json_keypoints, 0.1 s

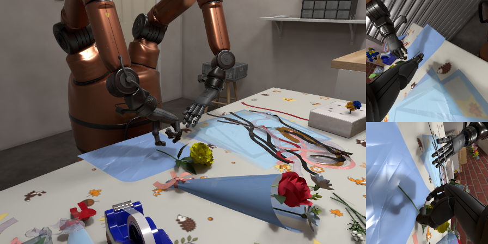R 512 -192 789, 37 -9 -93, 22 98 -1, 12, tips 15 22 91, 14 57 92, 5 37 62, -8 34 55. L 453 20 786, 0 2 -100, -7 100 2, 25, tips 47 -87 63, 23 -121 81, 3 -129 85, -15 -123 81. Camera 1054 -745 1148, -62 70 -35, 74 67 1
{"right": {"points": [468.4, -181.3, 900.2, 508.8, -207.9, 789.2, 515.9, -176.7, 788.9], "thumb": [14.5, 22.3, 90.7], "index": [14.3, 57.0, 91.8], "middle": [5.4, 36.8, 62.2], "ring": [-8.5, 33.7, 55.5]}, "left": {"points": [452.8, 18.0, 906.4, 451.4, 42.4, 786.8, 454.5, -2.2, 786.0], "thumb": [46.6, -87.3, 62.7], "index": [22.6, -120.7, 81.1], "middle": [3.4, -128.5, 85.4], "ring": [-15.0, -122.5, 81.3]}}

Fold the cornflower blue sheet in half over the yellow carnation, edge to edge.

{"right": {"points": [445.1, -201.7, 928.6, 485.4, -228.2, 817.6, 492.5, -196.8, 817.3], "thumb": [14.5, 22.5, 90.8], "index": [14.1, 57.2, 91.8], "middle": [5.4, 37.1, 62.5], "ring": [-8.5, 34.0, 55.1]}, "left": {"points": [452.7, 17.5, 906.4, 451.3, 42.2, 786.9, 454.4, -2.3, 786.0], "thumb": [46.2, -87.1, 62.5], "index": [22.7, -121.0, 80.4], "middle": [3.3, -128.5, 85.3], "ring": [-15.1, -123.7, 80.3]}}
